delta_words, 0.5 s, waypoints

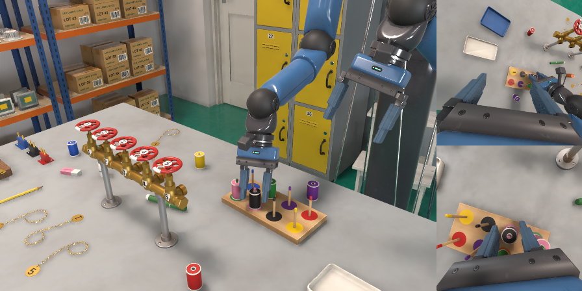R 64 553 780, -12 92 -38, -95 0 31, 44. L 243 319 667, -39 90 -17, -72 -19 67, 94. Base. Camera 606, -2 47 88, 100 4 0

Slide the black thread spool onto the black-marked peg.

R right 1 down 11 tipaway 0 close 24 L right 0 B500500500
